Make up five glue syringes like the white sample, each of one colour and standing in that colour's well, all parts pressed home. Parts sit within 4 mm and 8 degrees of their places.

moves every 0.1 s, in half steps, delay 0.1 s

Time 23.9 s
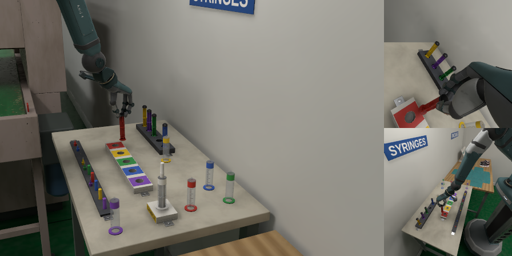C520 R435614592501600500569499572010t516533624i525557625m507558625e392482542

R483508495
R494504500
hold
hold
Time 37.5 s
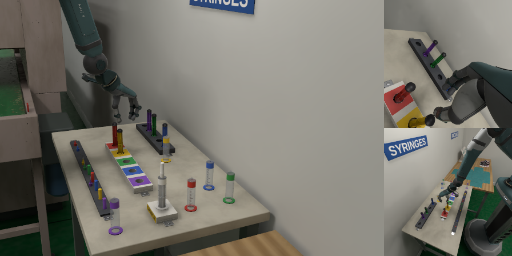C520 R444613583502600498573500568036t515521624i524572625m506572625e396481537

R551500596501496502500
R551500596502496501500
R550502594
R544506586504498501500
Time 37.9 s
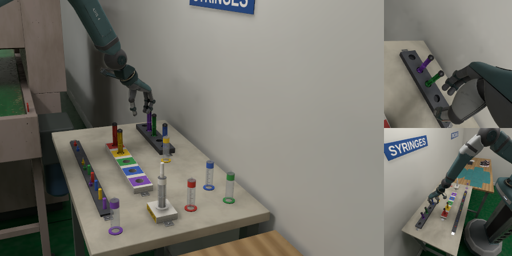C520 R455613603500600498571501570036t515521624i524572625m506572625e399490544

R537510573
R527516550502498499500
R515520527
R505514510
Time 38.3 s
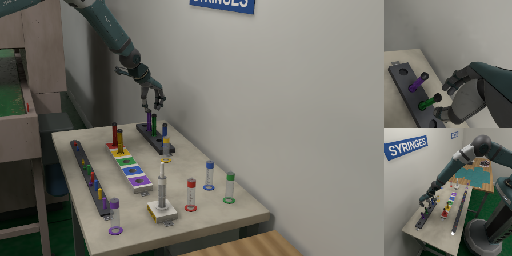C520 R463615618500600499570501571036t515521624i524572625m506572625e401502550

hold
R500500500
hold
R500502500t500505500i500495500m500496500
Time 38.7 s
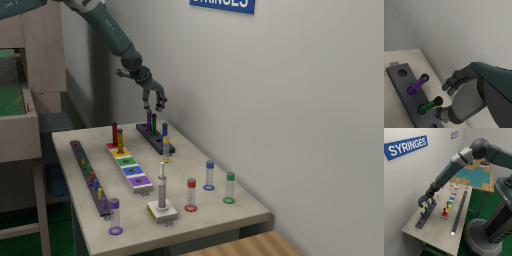C520 R464617619500600500570500572036t515521624i524572625m506572625e402504551

R500514500
R502524501i500495500m500496500
R502526501t500504500i500495500m500496500
R500518500t500504500i500495500m500496500
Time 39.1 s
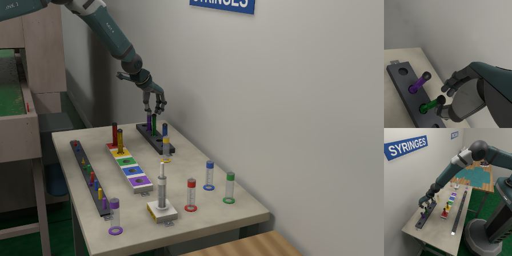C520 R464621620500600500570500572026t515526624i524567625m506568625e402506551

R500508500i500495500m500496500
Rt500504500i500495500m500496500
Rt500504500i500495500m500496500
Ri500495500m500496500
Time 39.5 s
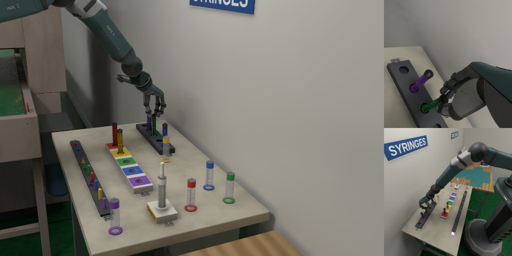C520 R464622620500600500570500572017t516530624i524561625m506563625e403508552

Rt500499500i500499500m500495500
Rm500495500
Rt500506498i499496499m500499499
Rt501517495i499492497m500496497
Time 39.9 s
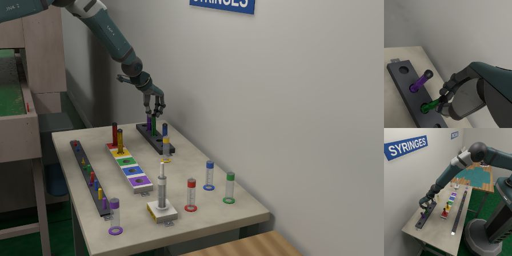C520 R464622620500600500570500572015t515529625i524559626m506559626e403508552

R498498499i499493498m500497498
R498480499i499493498m500495498
R497462495t502517495i498492497m499493497
R492456471500502500500t503518494i498490496m499492496
